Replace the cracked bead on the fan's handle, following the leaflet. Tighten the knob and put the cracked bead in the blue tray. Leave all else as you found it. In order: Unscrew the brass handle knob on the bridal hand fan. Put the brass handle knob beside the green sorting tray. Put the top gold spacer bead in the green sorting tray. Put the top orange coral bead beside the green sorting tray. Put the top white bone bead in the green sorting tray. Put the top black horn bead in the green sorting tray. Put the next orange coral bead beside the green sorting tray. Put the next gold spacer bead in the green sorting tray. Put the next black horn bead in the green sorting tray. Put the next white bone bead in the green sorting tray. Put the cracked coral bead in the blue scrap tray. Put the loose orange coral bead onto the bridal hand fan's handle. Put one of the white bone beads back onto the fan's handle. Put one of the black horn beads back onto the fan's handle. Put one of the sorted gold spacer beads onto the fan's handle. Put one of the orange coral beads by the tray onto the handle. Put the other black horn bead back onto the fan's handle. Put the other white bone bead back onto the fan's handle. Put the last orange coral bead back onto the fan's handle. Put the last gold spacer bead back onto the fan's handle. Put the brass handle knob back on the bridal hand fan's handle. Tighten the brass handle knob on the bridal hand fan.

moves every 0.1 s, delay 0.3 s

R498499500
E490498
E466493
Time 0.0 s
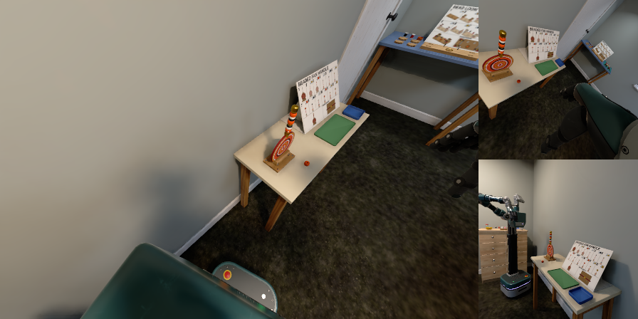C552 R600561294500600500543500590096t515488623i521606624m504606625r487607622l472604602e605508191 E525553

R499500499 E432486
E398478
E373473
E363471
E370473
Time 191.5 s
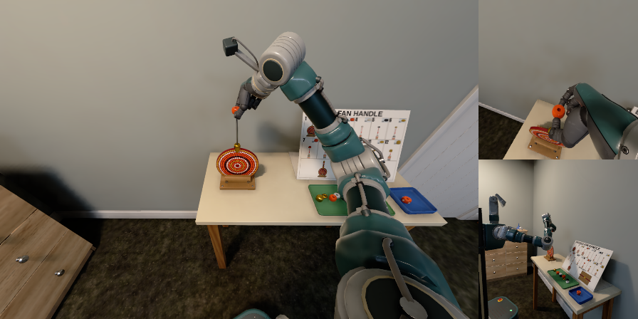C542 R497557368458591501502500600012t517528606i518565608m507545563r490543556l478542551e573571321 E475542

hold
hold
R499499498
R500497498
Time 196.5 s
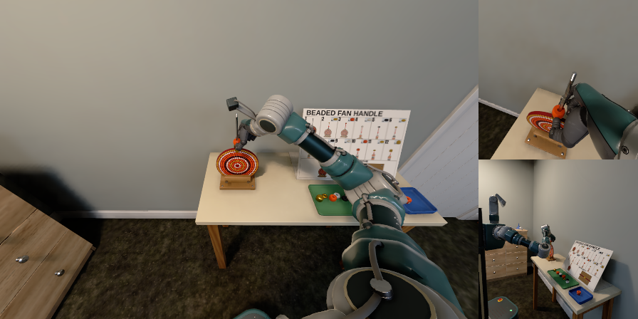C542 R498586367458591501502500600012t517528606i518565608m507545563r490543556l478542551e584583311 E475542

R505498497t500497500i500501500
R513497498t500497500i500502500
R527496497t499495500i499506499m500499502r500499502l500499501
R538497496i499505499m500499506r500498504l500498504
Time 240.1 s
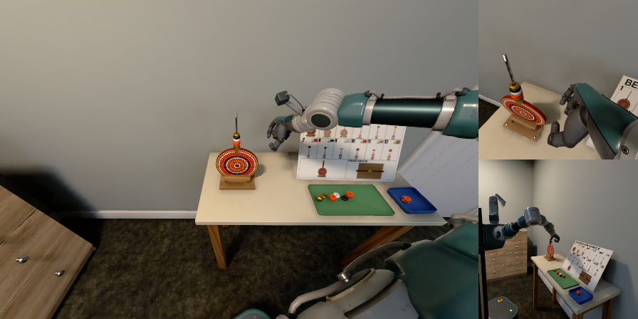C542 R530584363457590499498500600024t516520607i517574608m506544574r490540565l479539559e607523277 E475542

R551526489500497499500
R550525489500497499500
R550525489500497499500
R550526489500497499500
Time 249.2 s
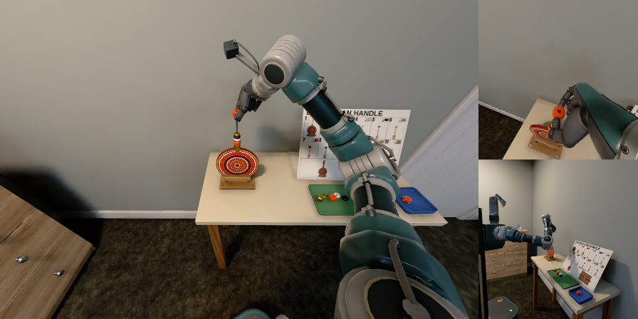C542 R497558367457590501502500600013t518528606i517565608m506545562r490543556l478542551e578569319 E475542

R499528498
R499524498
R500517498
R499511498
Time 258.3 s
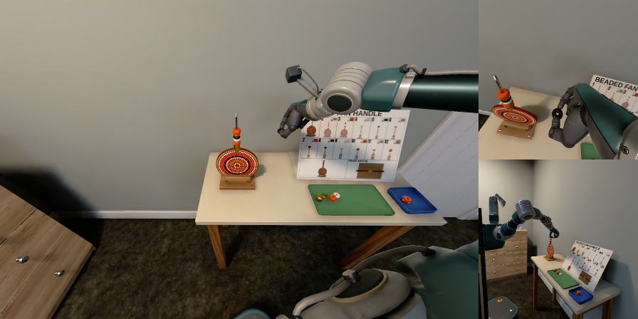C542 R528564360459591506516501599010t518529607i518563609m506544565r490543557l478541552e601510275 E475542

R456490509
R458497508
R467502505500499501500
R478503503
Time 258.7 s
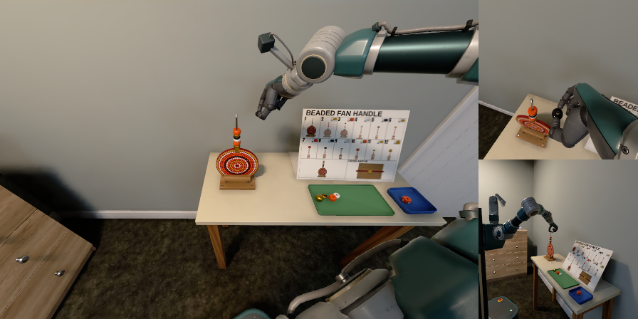C542 R510553364458591501503501600010t518529607i518563609m506544565r490543557l478541552e589502285 E475542

R491502501
R497500499
hold
hold
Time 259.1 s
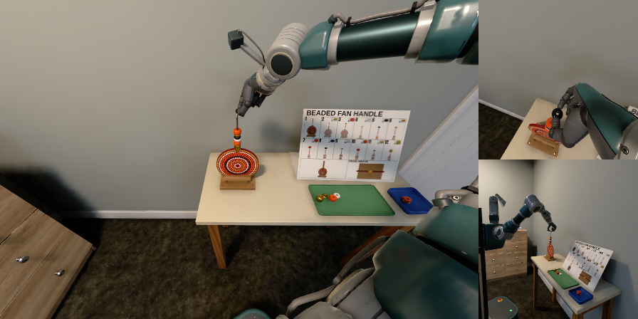C542 R498554367458591500502501600010t518529607i518563609m506544565r490543557l478541552e582498289 E475542

hold
hold
hold
R500499498
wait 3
R498499499
R497499500
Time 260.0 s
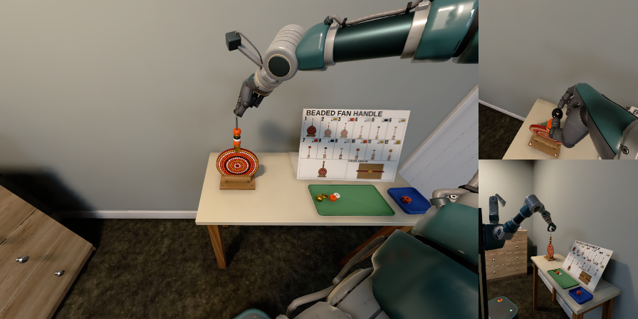C542 R498554367457590500502501600010t518529607i518563609m506544565r490543557l478541552e582498289 E475542

R497501501e501505505
R498503500e504508506
R500504499e505508505
R499504498e503505503
R499505498e501503503
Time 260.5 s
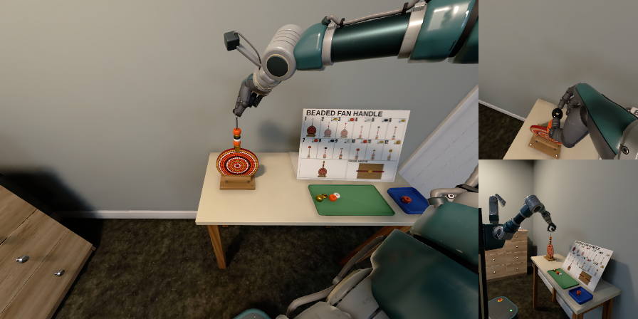C542 R497555367457590500502501600010t518529607i518563609m506544565r490543557l478541552e582499291 E475542

R499505499e500502502
R500503499e501502501
Re501502501
hold
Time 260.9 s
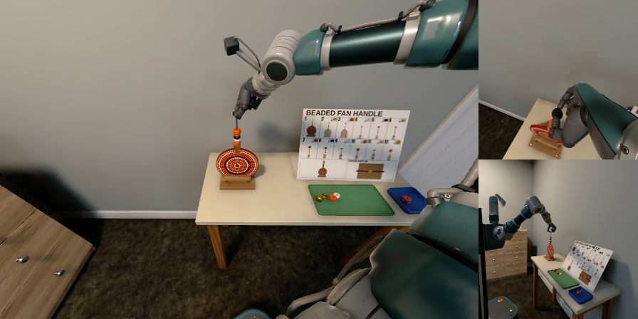C542 R497557367457590500502501600010t518529607i518563609m506544565r490543557l478541552e582500292 E475542

hold
Rt498504497
R499502498
R499506498
R499512498t499503498
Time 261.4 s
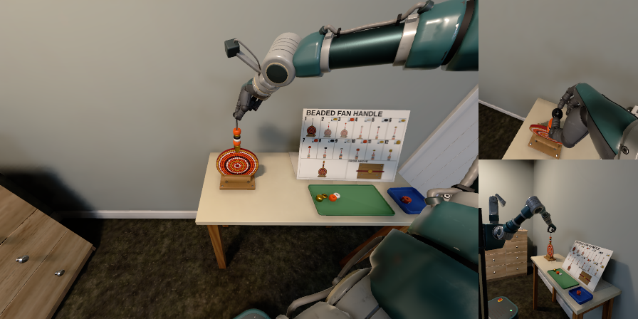C542 R497557367457590500502501600010t518529607i518563609m506544565r490543557l478541552e582500292 E475542

R499519498t500502499i501495498m500500501r499499501l500500501
R499521498m500500502r499499502
R500519498t500502498m500500503r500499502l500500502
R500514499r500500502
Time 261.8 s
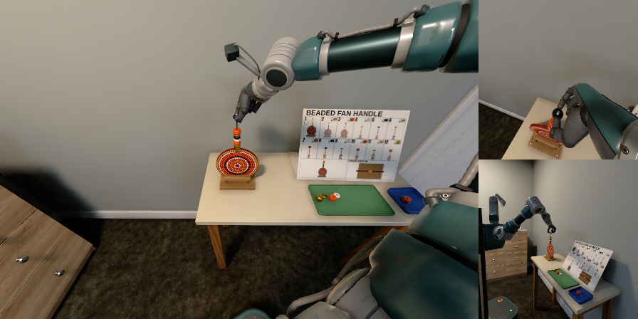C542 R497561367457590500502501600010t517529607i518563609m506544565r490543557l478541552e582500293 E475542

R500511498
R499506498
R499502498
hold
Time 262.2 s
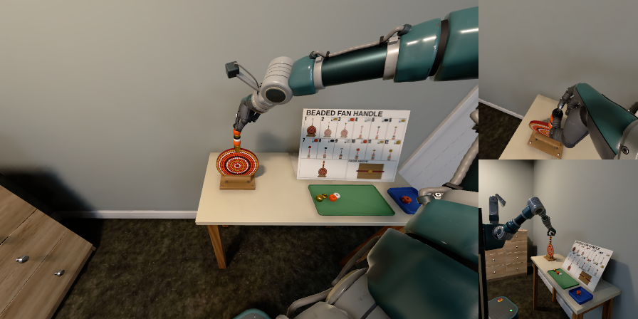C542 R497568367457590500502501600010t517529607i518563609m506544567r490542560l478541554e581501294 E475542

hold
hold
Rt500501500i500497499
R500500499500501499500t499500500i500499500
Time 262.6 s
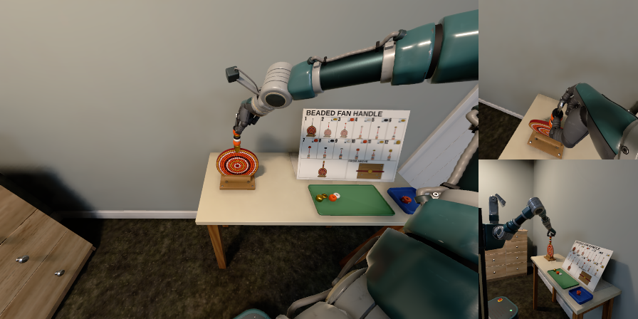C542 R497569367457590501502500600010t517529607i518563609m506544568r490542560l478541555e581501295 E475542

Rt500499500i500501500
R500500499500501500500t500498500i500502500
R506499498t500497500i500503500
R514497498t500496500i500504500
R528496497t499492501i499509499m500500503r500500502l500500501
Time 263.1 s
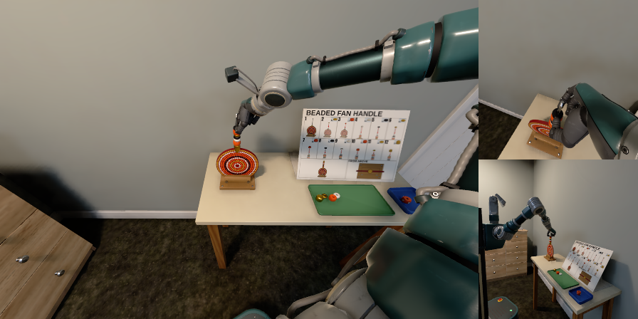C542 R497569367458591501503500600011t517528607i518563609m506544568r490542560l478541555e580501294 E475542

R540499496t500495500i499507499m500499504r500498503l500500502
R548510493501498500500t500498499m500499505r500498503
R549521490500495500500r500499503l500500502
R548529488500494499500m500500502e543550477
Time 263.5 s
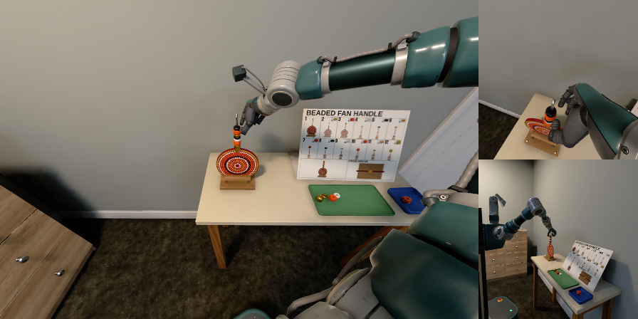C542 R506568367457590501503501600021t517522607i518571609m506544569r490542561l478541555e591506290 E475542

R546531487500493499500m500500501r500500502e533539473
R545532486500494499500m500500501r500500502l501500501e523521469
R546531487500494499500e515507469
R548532487500495499500l501499501
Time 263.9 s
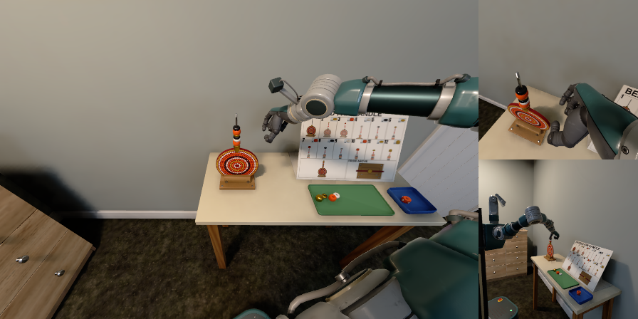C542 R525578363457590498497500600022t517521606i517573608m506543573r490540564l478541557e607524280 E475542

R549532488500495499500
R550532488500494499500
R549532488500494499500l500499501
R549533487500494499500
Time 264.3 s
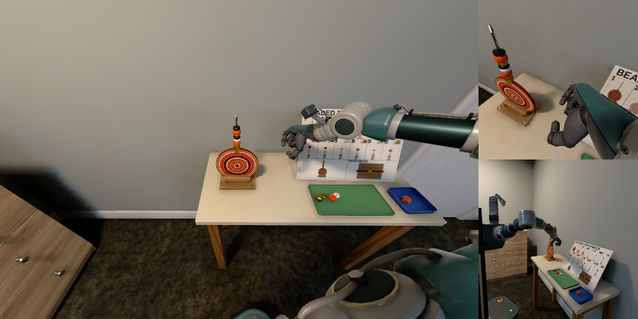C542 R545590358457590495489500599022t517521606i517573608m506543574r490540566l479540558e612527268 E475542

R548533487500494499500
R548532487500494499500
R548532488499494499500
R549532488499494499500
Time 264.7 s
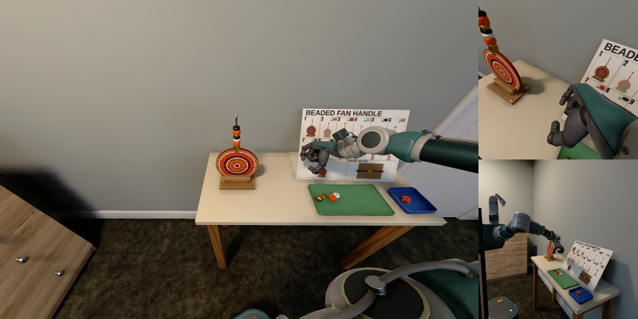C542 R564604354458590492481500598022t517521606i517573608m506543574r490540566l478539559e616534260 E475542

R547533488500494499500
R541534489500495499500
R533533491500496499500e502522504
R520527494500497499500e501519505
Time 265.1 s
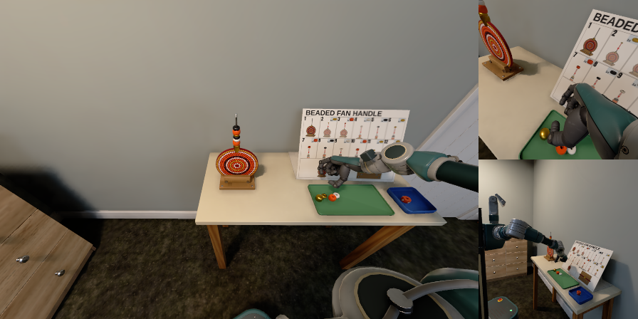C542 R584617349458590488473500596022t517521606i517573608m506543574r490540566l478539559e618543257 E475542

R508519497e501517504
R500510499
R499503500
hold
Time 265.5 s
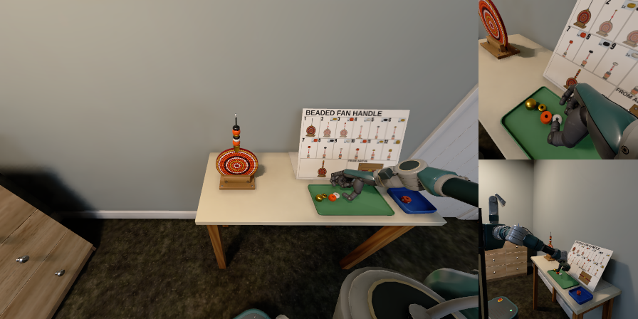C542 R596629346459590486468500595022t517521606i517573608m506543574r490540566l478539559e619550258 E475542

hold
hold
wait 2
R499499500
hold
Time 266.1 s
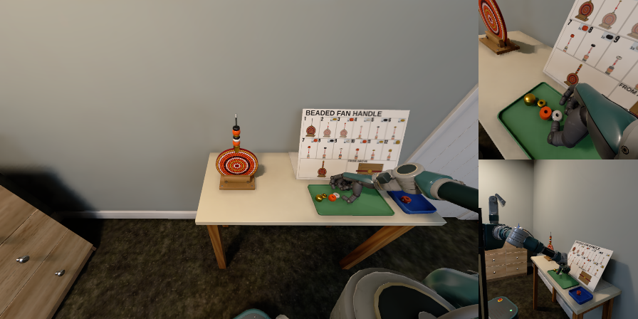C542 R596631346459590486468500595022t517521606i517573608m506543574r490540566l478539559e619551258 E475542

hold
hold
R499503500
R499507501
R499510501
R499510500
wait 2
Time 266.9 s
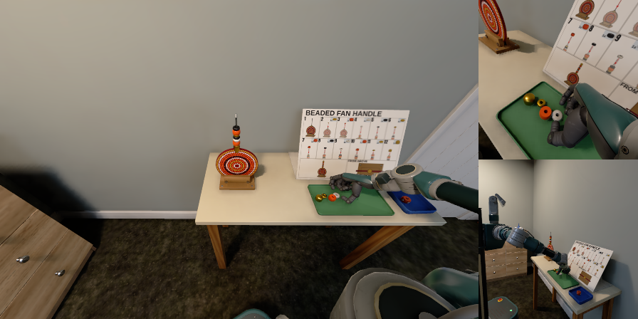C542 R596633346460590486468500595022t517521606i517573608m506543574r490540566l478539559e619552260 E475542

R499499500
hold
Rt500503500i500497499
Rt500505500i500495499
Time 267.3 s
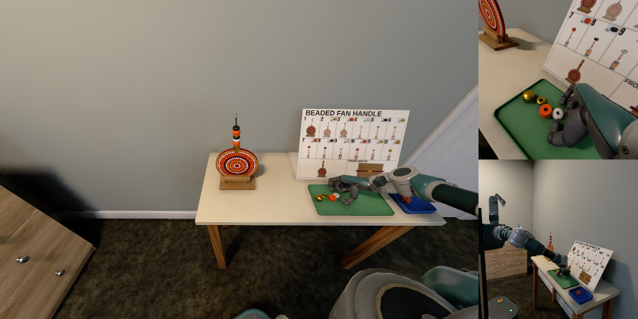C542 R596635347460590486468500595022t517522606i517573608m506543574r490540566l478539559e618552260 E475542

R499499499500501500500i500495500
Ri500495500
Ri500495500
Rt501501500i501495500
Rt501502500i501495500
Rt501503500i501495500
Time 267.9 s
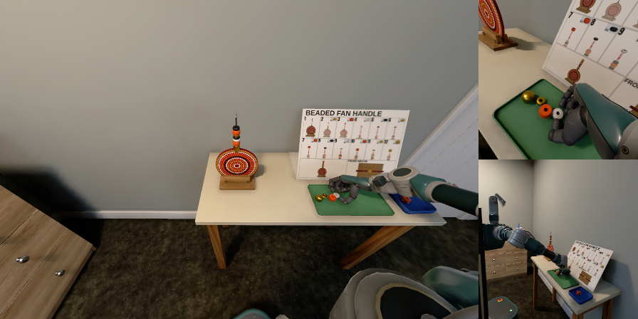C542 R596635347459590487469500595014t517526606i517567608m506543574r490540566l478539559e619552260 E475542

Rt499500500i500499500
Rt499502499i500498498m500500498r500501498l501500499
R499499499t499503499i500497498m500500497r500500497l501500497
R499494499t500505498i500496498m500500497
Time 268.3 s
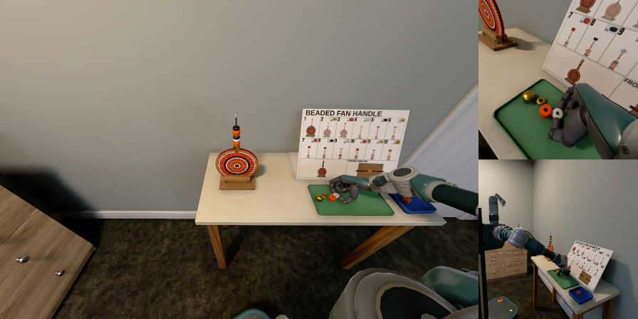C542 R596635347459590487469500595011t518527607i518563608m506543574r490540566l478539559e619552260 E475542

R499486500m500500497r500500497l501500497
R499473500500501499500t500503498i501495498m500500497r500500497l500500498
R497463501500502500500m500500497l500500498
R485457502500502500500m500500497r500500497l500500498
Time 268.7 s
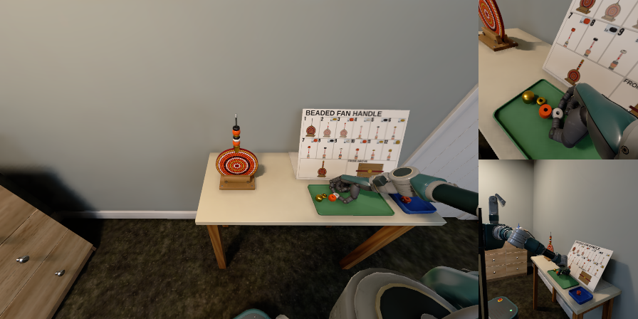C542 R596634346459590487469500595010t517528607i518564608m506543571r490540563l479539557e619551259 E475542

R471456505500503500500
R461458508500504500500m500500497r500501498l500501498
R458460508500506501500
R456462509500506501500e498488502
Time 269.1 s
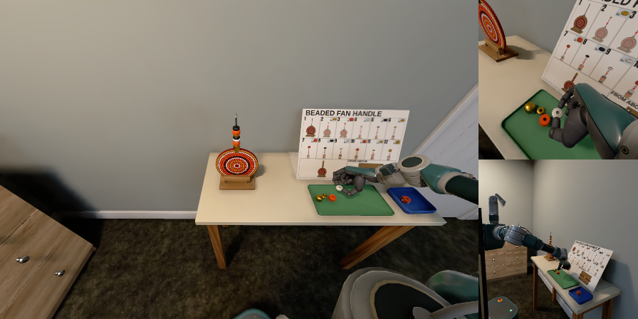C542 R592619347459591487471500596010t518529607i518564608m506543567r490540560l479539554e619546254 E475542

R455463509501505500500m500501499r500501499l500501499
R455463509501505500500
R455463508500505501500
R455463508500505501500
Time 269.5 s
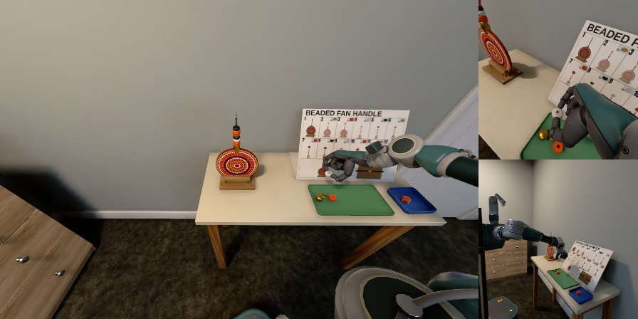C542 R576603351459591490478501598010t518529607i518564608m506543565r490541559l478540553e618539255 E475542

R455463508500504501500r499501499
R455463508500504501500
R455463508500505501500
R455464509500505501500
